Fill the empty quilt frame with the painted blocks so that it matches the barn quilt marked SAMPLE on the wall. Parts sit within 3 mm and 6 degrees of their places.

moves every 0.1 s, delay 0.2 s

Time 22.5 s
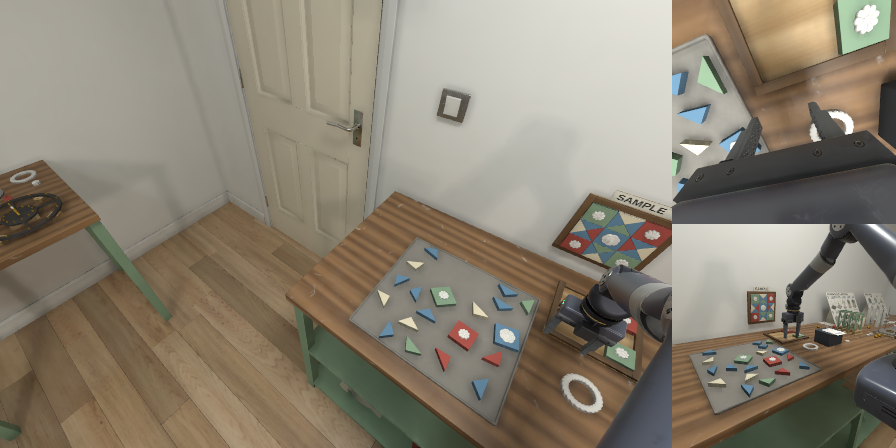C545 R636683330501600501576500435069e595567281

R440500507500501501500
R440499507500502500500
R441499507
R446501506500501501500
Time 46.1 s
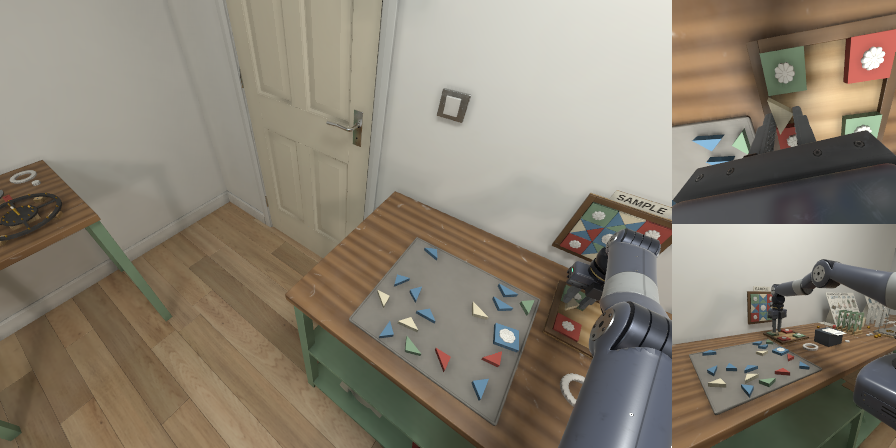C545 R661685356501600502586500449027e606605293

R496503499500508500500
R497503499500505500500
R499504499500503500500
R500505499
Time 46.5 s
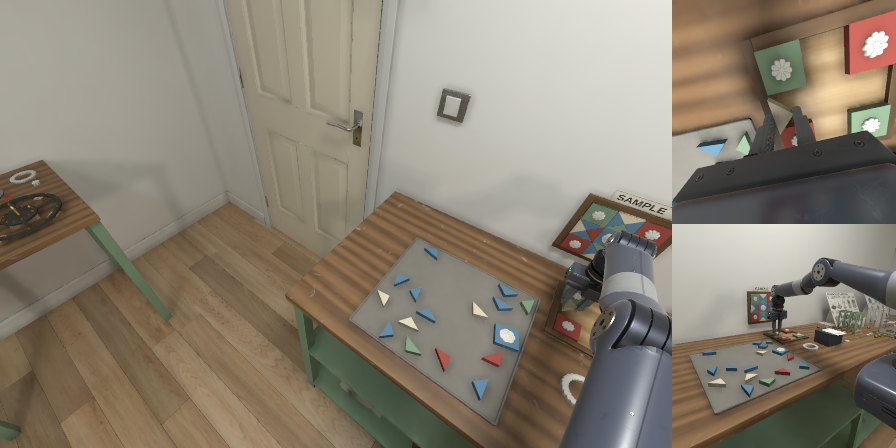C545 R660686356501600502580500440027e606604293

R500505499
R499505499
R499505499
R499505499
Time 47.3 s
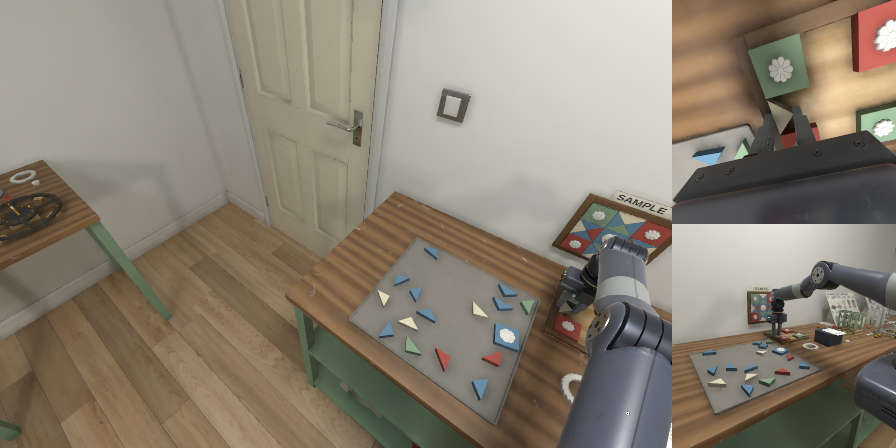C545 R659691356501600501579500438027e606607293

hold
hold
R499500499501500500510
R499500499500500500506
R499500499500500500500
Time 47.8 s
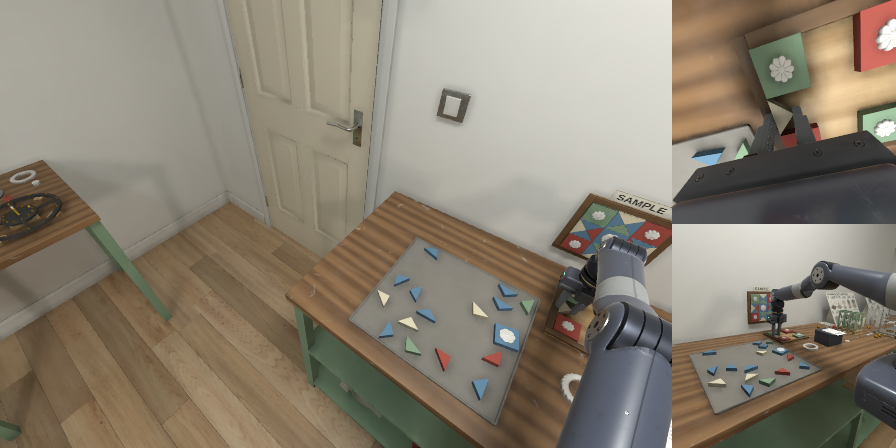C545 R659691356502600502579500438027e606607294

hold
R500496499
R500492499
R495485500500499500500
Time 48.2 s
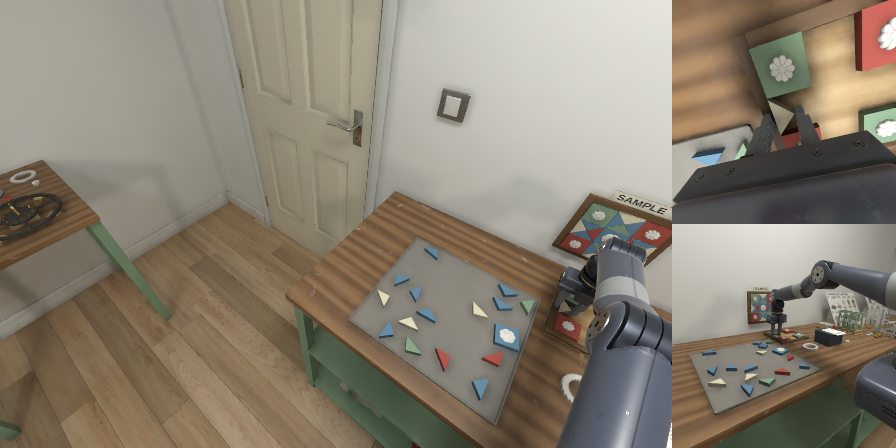C545 R659692356502600502579500438033e605606293

R486478500500497500500
R472478501500494500507
R456486502500491500500
R445495503499489500500
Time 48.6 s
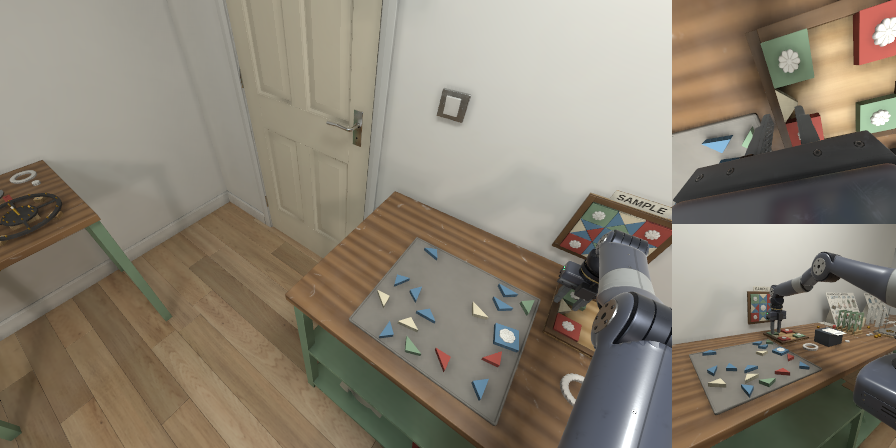C545 R654685356502600502580500441033e604600293

R439498503499488500500
R438499503500487500500
R438499504500487500500
R438499504499487501500
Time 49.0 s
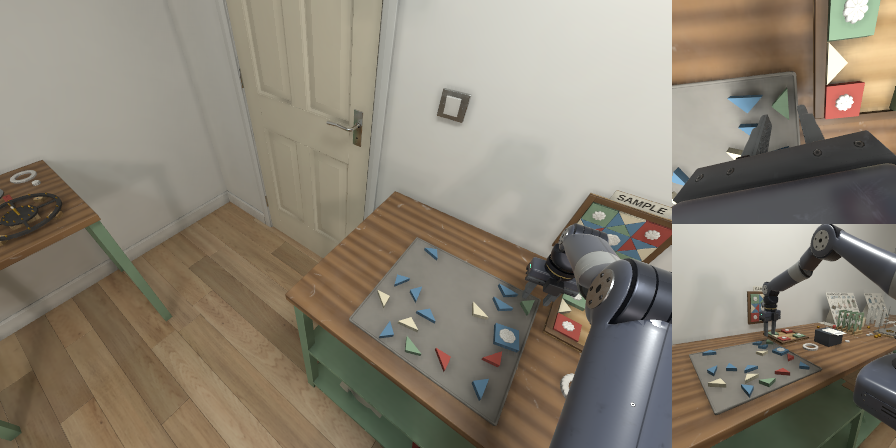C545 R631683358502600501589499455040e593583294

R438499503499487501500
R439500503500487501500
R439499503500488500500
R438499504500488500500
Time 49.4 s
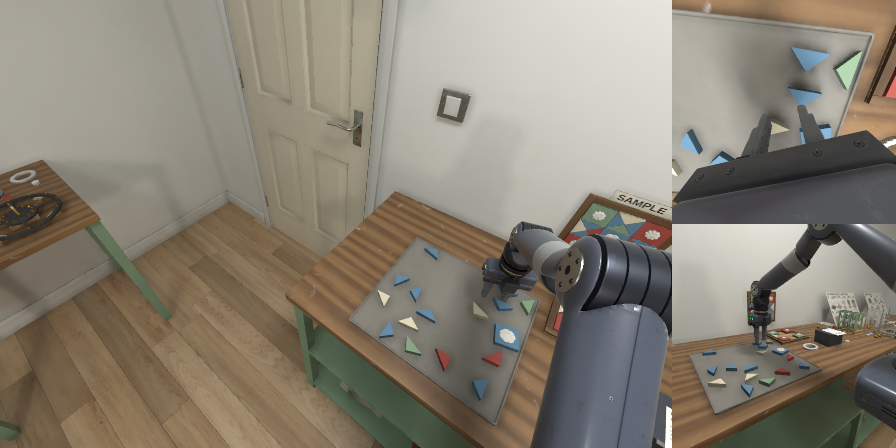C545 R604683360501600501596499474040e579573296

R439499503500487501500
R440499503499487501500
R439499503499488501500
R438499503500487501500
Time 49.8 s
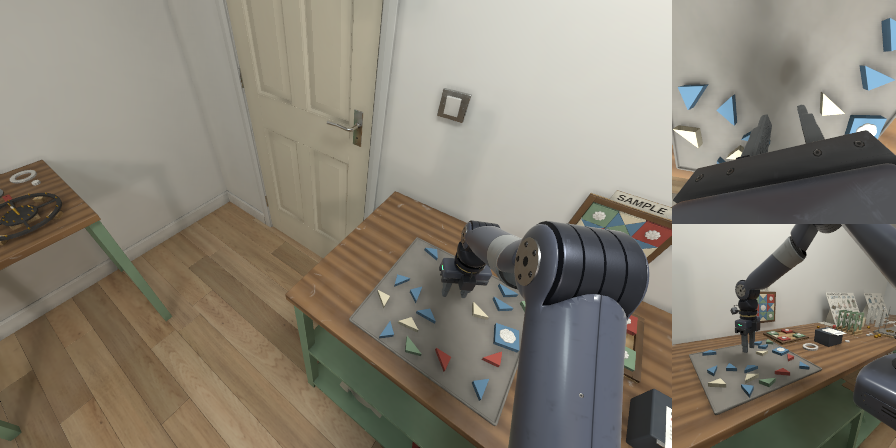C545 R577683362501600501600499493040e565568298

R439499503500487500500
R441500503500488500500
R446502503500489501500
R460503502500492501500
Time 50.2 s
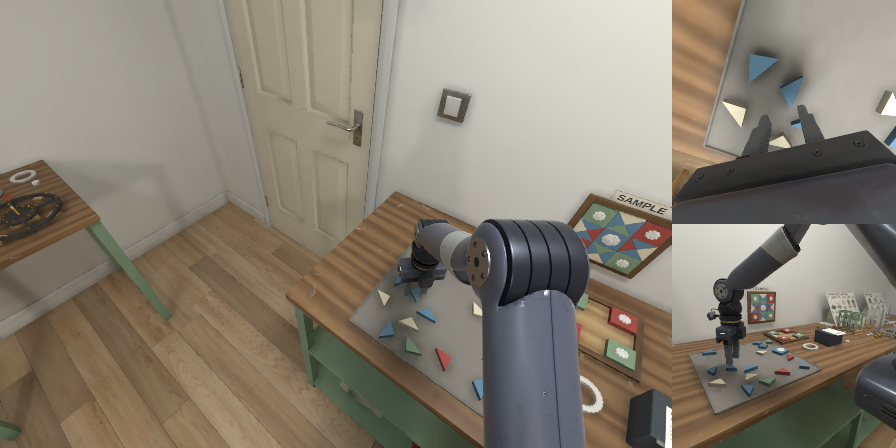C545 R550683364501600500599499512040e550568300

R476503500500495501500
R490502500
R497500500
hold
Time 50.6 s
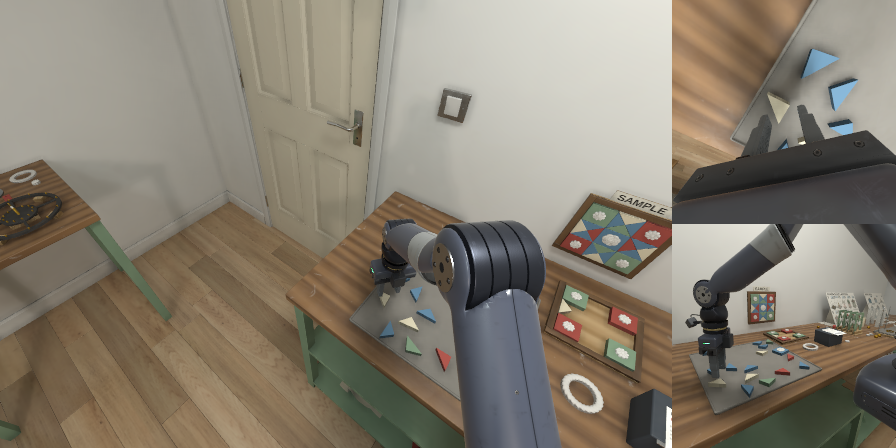C545 R535684365500600500597500522040e541569301

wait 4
R501499499
hold
hold
hold
R500504499
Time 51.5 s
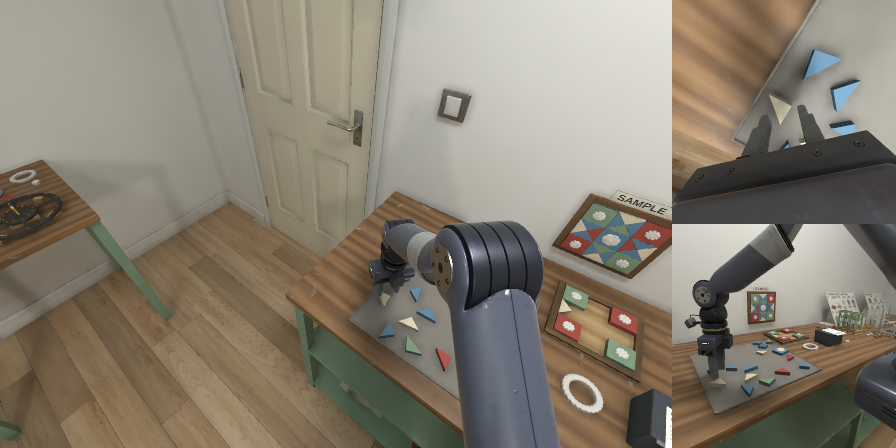C545 R535684365500600500597500522040e541570301

R500509499
R500513499
R500514499
R500511499
R501506499
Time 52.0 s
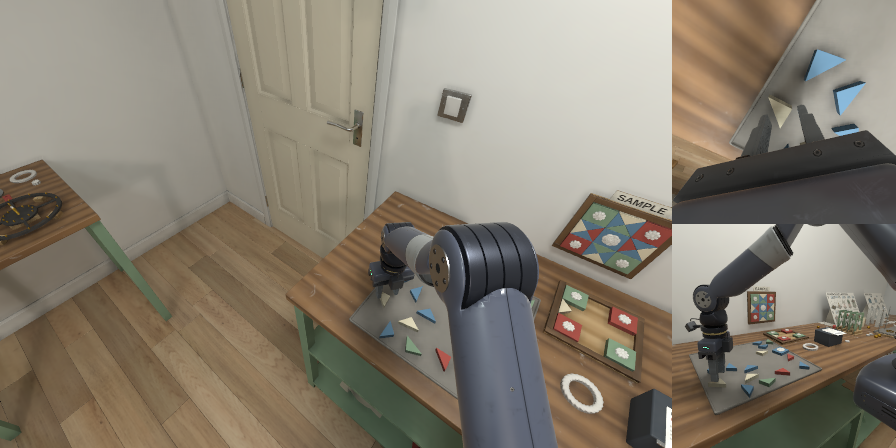C545 R535688365500600500597500522040e541572302

hold
R500500499500500500484
hold
hold
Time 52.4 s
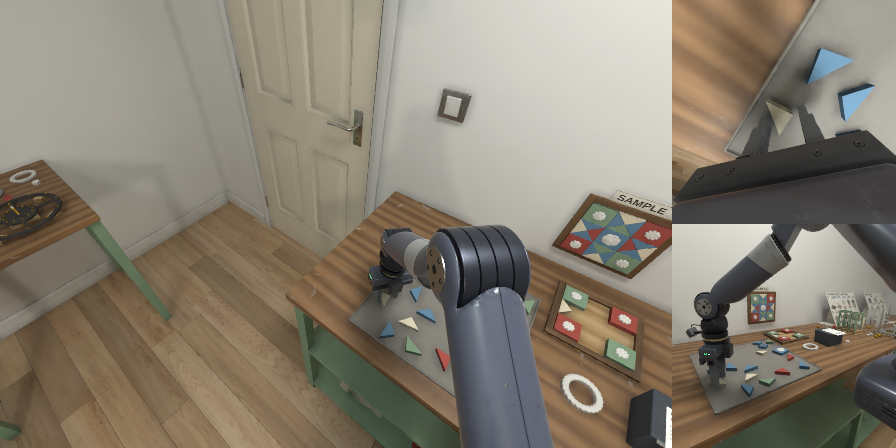C545 R535691365500600500597500522040e541574303

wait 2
R501499499500500500495
R501498499
R500494499
R500489498
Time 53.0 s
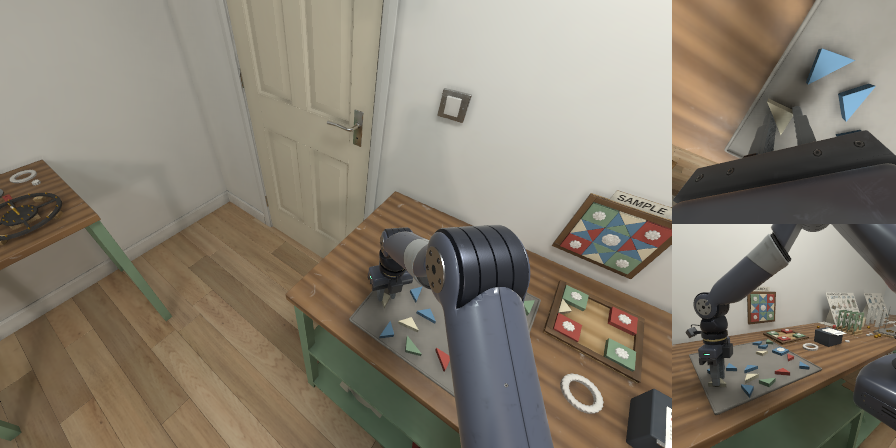C545 R535691365500600500597500522027e541574303

R504482497500499500500
R510477496
R524482493500497500500
R538492489500494499500
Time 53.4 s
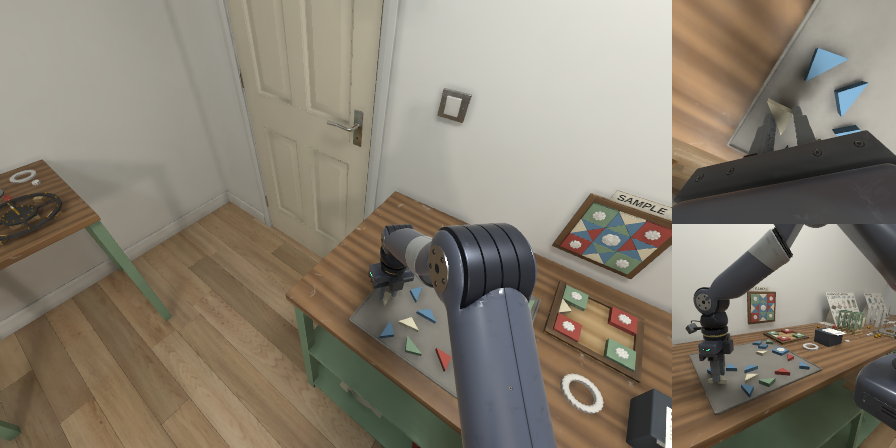C545 R536687365500600500597500523027e541571302

R551497486500492500500
R558498484500491500500
R559500483500491500500
R559499483500491499500
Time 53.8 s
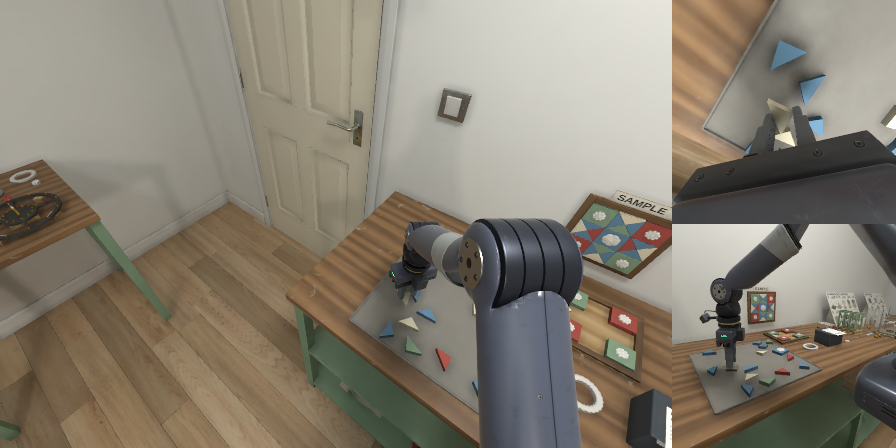C545 R551682361500600500595500531027e550566298

R560499483500491499500
R561499483500491499500
R560500483500491499500
R560499483500491499500
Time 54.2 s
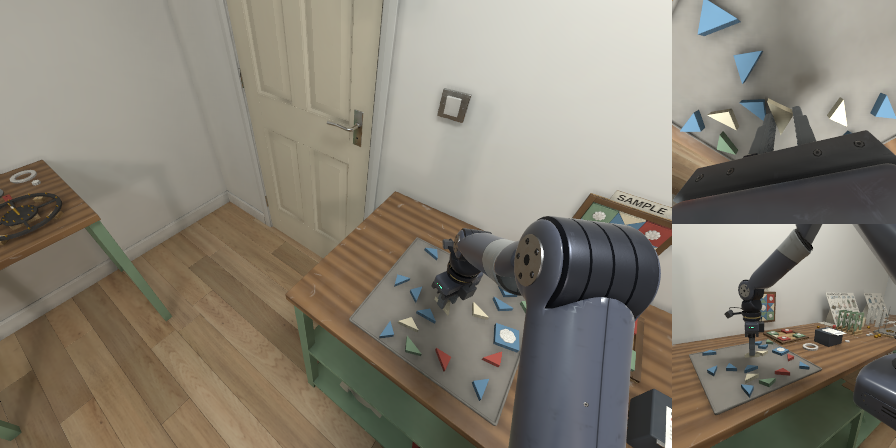C545 R576682354500600500590500543027e563564295

R560499482500492500500
R559499483500492500500
R559499483500491499500
R560499483500491499500
